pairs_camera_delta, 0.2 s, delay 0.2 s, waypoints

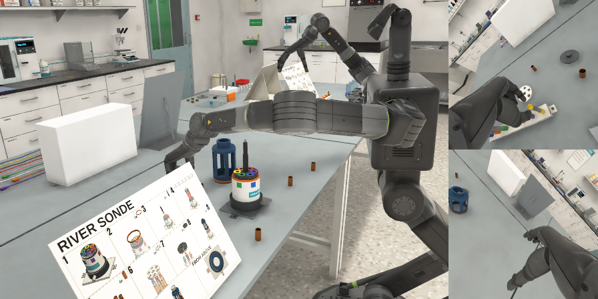R 307 -355 1636, 3 94 34, -96 -7 28, 96, tips 15 -12 123, 21 106 124, 4 106 125, -13 107 122, -28 104 102. L -134 97 1168, 4 94 34, 89 12 -43, 11, tips 15 -28 125, 16 -65 126, 6 -43 74, -10 -40 66, -21 -39 59. Base. Camera 626, -3 -94 -34

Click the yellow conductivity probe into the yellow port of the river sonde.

R: position x=+1 y=+0 z=+0 rotation rx=+0.2 ry=+0.1 rz=+0.0 | L: position x=+1 y=+21 z=+9 grip=+1 thumb thumb_x=+1 thumb_y=+0 thumb_z=+0 index index_x=+0 index_y=+0 index_z=+0 middle middle_x=+0 middle_y=+0 middle_z=+0 ring ring_x=+0 ring_y=+0 ring_z=+0 little little_x=+0 little_y=+0 little_z=-1 | base forward=+0 left=+1 turn_left=+0.0
